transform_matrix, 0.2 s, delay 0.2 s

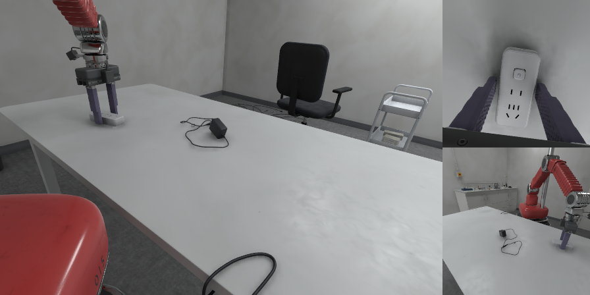R 15 691 17, 1 -1 -100, 49 87 0, 59. Camera 287 -115 311, 14 88 -45, 99 -13 6
matrix: -0.872 0.489 0.006 0.015 0.489 0.872 -0.006 0.691 -0.008 -0.003 -1.000 0.017; gripper: 0.059

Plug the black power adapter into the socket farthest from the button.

matrix: -0.870 0.492 0.004 0.017 0.492 0.870 -0.005 0.690 -0.006 -0.002 -1.000 0.024; gripper: 0.070
